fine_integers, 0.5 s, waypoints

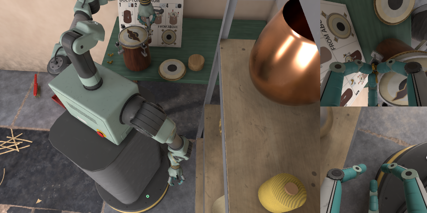R 88 -314 333, -34 -25 -91, -28 95 -15, 36, tips 0 -26 146, 22 13 147, -22 13 147. L 616 218 989, 0 -1 -100, -72 -70 0, 10, tips 0 16 131, 10 -5 130, -9 -7 130. Base. Camera -223 -482 1839, 42 33 -85, 56 -83 -4
8808,-31428,33274,3526,-27265,2895,3560,0,-2572,14644,2230,1294,14672,-2248,1286,14668,61649,21829,98883,28897,-12200,87,962,0,1563,13145,1044,-468,13037,-863,-740,13049,0,0,0

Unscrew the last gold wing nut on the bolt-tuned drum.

8807,-31423,33280,3523,-27274,2907,3582,0,-2570,14699,2297,1303,14659,-2202,1303,14659,61320,21926,98968,30665,6762,106,0,0,807,12749,70,-230,12532,-428,379,12534,-7,-8,-3
